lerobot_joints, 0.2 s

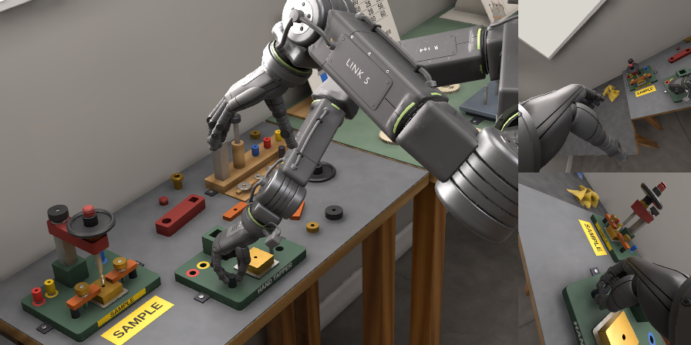R joints 81 3 -115 72 45 -54 87, 583 63 42, 2 -1 -100, 99 14 2, 8, tips 13 29 104, 20 51 105, 5 50 105, -9 35 47, -18 35 42. L joints 164 68 -129 113 101 -81 40, 441 311 472, 0 0 -100, -100 0 0, 81, tips 13 10 103, 18 -89 104, 3 -90 105, -11 -90 102, -24 -88 86. Torso joints 799. Base. Camera 135 1287 1010, 26 -83 -50, -96 -26 -7
{"right_j1.pos": 81.0, "right_j2.pos": 2.8, "right_j3.pos": -114.7, "right_j4.pos": 71.9, "right_j5.pos": 45.2, "right_j6.pos": -53.9, "right_j7.pos": 86.8, "right_grip.pos": 10, "right_thumb_x.pos": 12.8, "right_thumb_y.pos": 29.4, "right_thumb_z.pos": 104.0, "right_index_x.pos": 20.1, "right_index_y.pos": 50.6, "right_index_z.pos": 105.1, "right_middle_x.pos": 4.9, "right_middle_y.pos": 49.9, "right_middle_z.pos": 104.9, "right_ring_x.pos": -8.8, "right_ring_y.pos": 35.2, "right_ring_z.pos": 46.8, "right_little_x.pos": -18.4, "right_little_y.pos": 35.2, "right_little_z.pos": 42.5, "left_j1.pos": 163.8, "left_j2.pos": 67.6, "left_j3.pos": -128.6, "left_j4.pos": 113.1, "left_j5.pos": 100.6, "left_j6.pos": -81.4, "left_j7.pos": 40.1, "left_grip.pos": 100, "left_thumb_x.pos": 12.6, "left_thumb_y.pos": 10.4, "left_thumb_z.pos": 103.3, "left_index_x.pos": 17.7, "left_index_y.pos": -89.0, "left_index_z.pos": 104.3, "left_middle_x.pos": 3.3, "left_middle_y.pos": -89.5, "left_middle_z.pos": 105.2, "left_ring_x.pos": -10.5, "left_ring_y.pos": -90.1, "left_ring_z.pos": 102.1, "left_little_x.pos": -23.7, "left_little_y.pos": -87.9, "left_little_z.pos": 85.7, "t1.pos": 799.2, "forward.pos": 0.0, "left.pos": 0.0, "turn_left.pos": 0.0}

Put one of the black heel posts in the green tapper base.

{"right_j1.pos": 80.6, "right_j2.pos": 2.6, "right_j3.pos": -114.9, "right_j4.pos": 71.5, "right_j5.pos": 45.0, "right_j6.pos": -53.5, "right_j7.pos": 86.9, "right_grip.pos": 0, "right_thumb_x.pos": 14.4, "right_thumb_y.pos": 42.3, "right_thumb_z.pos": 99.7, "right_index_x.pos": 18.6, "right_index_y.pos": 43.1, "right_index_z.pos": 102.4, "right_middle_x.pos": 5.2, "right_middle_y.pos": 43.5, "right_middle_z.pos": 101.9, "right_ring_x.pos": -9.0, "right_ring_y.pos": 35.4, "right_ring_z.pos": 46.6, "right_little_x.pos": -17.8, "right_little_y.pos": 34.5, "right_little_z.pos": 43.1, "left_j1.pos": 163.7, "left_j2.pos": 67.5, "left_j3.pos": -128.6, "left_j4.pos": 113.0, "left_j5.pos": 100.7, "left_j6.pos": -81.4, "left_j7.pos": 40.1, "left_grip.pos": 100, "left_thumb_x.pos": 12.6, "left_thumb_y.pos": 10.4, "left_thumb_z.pos": 103.3, "left_index_x.pos": 17.7, "left_index_y.pos": -89.0, "left_index_z.pos": 104.3, "left_middle_x.pos": 3.3, "left_middle_y.pos": -89.5, "left_middle_z.pos": 105.2, "left_ring_x.pos": -10.5, "left_ring_y.pos": -90.1, "left_ring_z.pos": 102.1, "left_little_x.pos": -23.7, "left_little_y.pos": -87.9, "left_little_z.pos": 85.7, "t1.pos": 799.1, "forward.pos": 0.2, "left.pos": 0.0, "turn_left.pos": 0.0}
